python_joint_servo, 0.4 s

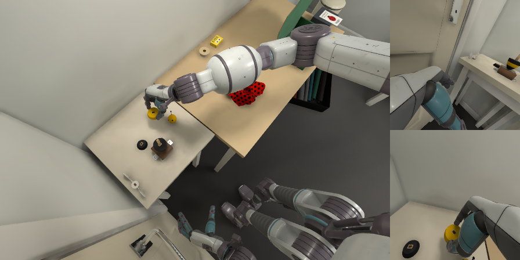R joints 69 22 -83 95 27 -60 90, 689 159 904, 1 38 -93, 100 0 1, 27, tips 22 24 153, 22 89 155, 9 54 85. L joints -45 1 10 123 -16 -12 93, 252 295 741, 66 -40 -64, -49 -87 4, 119, tips 21 14 152, 30 -130 154, 6 -130 154. Torso joints 555. Base. Camera 308 281 1611, 26 -26 -93, -67 -74 2
right.servo_j([1.208, 0.378, -1.456, 1.666, 0.467, -1.049, 1.576])
right.gripper.move(0.027)
right.move_thumb(0.022, 0.024, 0.153)
right.move_index(0.022, 0.089, 0.155)
right.move_middle(0.009, 0.054, 0.085)
left.servo_j([-0.787, 0.019, 0.168, 2.148, -0.285, -0.217, 1.628])
left.gripper.move(0.119)
left.move_thumb(0.021, 0.014, 0.152)
left.move_index(0.030, -0.130, 0.154)
left.move_middle(0.006, -0.130, 0.154)
torso.move(0.555)
base.move(0.000, 0.000, 0.000)

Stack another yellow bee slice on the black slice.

right.servo_j([1.288, 0.410, -1.508, 1.723, 0.684, -0.899, 1.312])
right.gripper.move(0.012)
right.move_thumb(0.023, 0.042, 0.150)
right.move_index(0.024, 0.071, 0.151)
right.move_middle(0.009, 0.054, 0.080)
left.servo_j([-0.787, 0.019, 0.168, 2.147, -0.285, -0.218, 1.627])
